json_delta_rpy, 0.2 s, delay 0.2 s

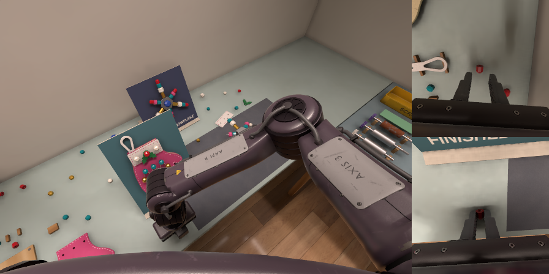R 262 95 813, 0 0 -100, 62 -79 0, 13. L 278 747 845, 0 -1 -100, 90 45 -1, 30. Base. Head 2 54. Camera 128 8 1507, 58 1 -81, 3 -100 0

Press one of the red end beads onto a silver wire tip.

{"right": {"grip": 0.00}}
